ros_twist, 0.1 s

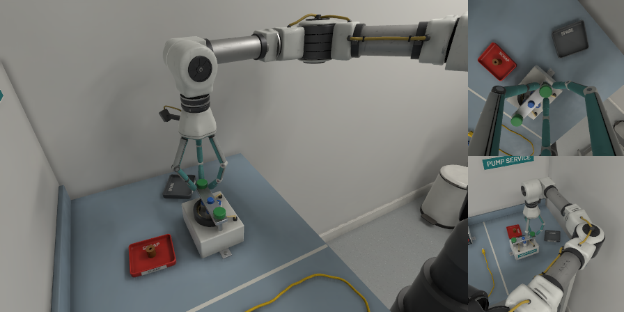R 582 31 119, 1 0 -100, -47 -88 0, 33, tips 0 -23 200, 20 11 200, -20 12 200. Base. Camera 296 476 550, 34 -76 -56, -91 -41 0

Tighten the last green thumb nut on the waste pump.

twist: {linear: {x: 0.006, y: -0.005, z: 0.000}, angular: {x: -0.08, y: 0.02, z: 1.98}}
gripper: {position: 0.033}
thumb: {thumb_x: 0.000, thumb_y: 0.000, thumb_z: 0.000}
index: {index_x: 0.000, index_y: 0.000, index_z: 0.000}
middle: {middle_x: 0.000, middle_y: 0.000, middle_z: 0.000}
cmd_vel: {linear: {x: 0.000, y: 0.000}, angular: {z: 0.00}}
